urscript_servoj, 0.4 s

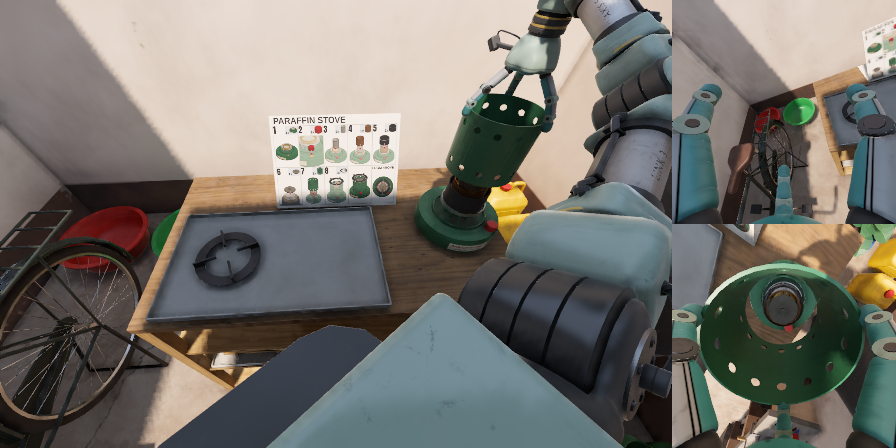R joints 147 83 -123 58 -159 150 -145, 310 -724 1232, 0 0 -100, -57 -82 0, 142, tips 0 -93 140, 78 44 141, -80 46 140. L joints 78 82 -38 130 -116 70 -75, 474 309 1394, 86 -38 -35, -39 -92 5, 142, tips 0 82 147, 71 -41 147, -71 -41 147. Torso joints 486. Base. Head -38 49. Camera 86 -50 1519, 52 -41 -75, -62 -78 0
servoj([2.5673, 1.4409, -2.1476, 1.0189, -2.7743, 2.6103, -2.5254]) # right
rq_move(0) # right
set_thumb([0.000, -0.093, 0.140]) # right
set_index([0.078, 0.044, 0.141]) # right
set_middle([-0.080, 0.046, 0.140]) # right
servoj([1.3685, 1.4237, -0.6607, 2.2671, -2.0295, 1.2208, -1.3154]) # left
rq_move(0) # left
set_thumb([0.000, 0.082, 0.147]) # left
set_index([0.071, -0.041, 0.147]) # left
set_middle([-0.071, -0.041, 0.147]) # left
set_torso([0.486])
set_base([0.000, 0.000, 0.0000])
set_head([-0.6683, 0.8500])

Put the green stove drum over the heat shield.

servoj([2.4246, 1.5555, -2.0943, 1.1545, -2.6014, 2.3721, -2.2844]) # right
set_thumb([-0.001, -0.070, 0.148]) # right
set_index([0.056, 0.032, 0.149]) # right
set_middle([-0.052, 0.024, 0.150]) # right
servoj([1.3681, 1.4239, -0.6608, 2.2668, -2.0290, 1.2200, -1.3156]) # left
set_base([0.000, 0.000, -0.0002])
set_head([-0.6668, 0.8500])
